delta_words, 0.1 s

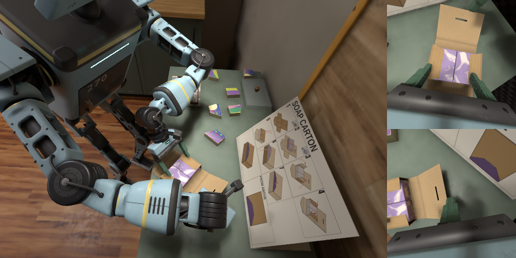R 107 643 188, 21 93 32, 79 3 -61, 0. L -27 648 339, 46 81 -36, -65 2 -76, 92. Base. Camera 695, 4 79 61, 100 -5 0

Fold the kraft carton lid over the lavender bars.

R left 12 up 17 away 5 tipaway 9 tipleft 2 open 1 L right 1 down 8 tipnear 1 tipleft 1 open 1 B500500500
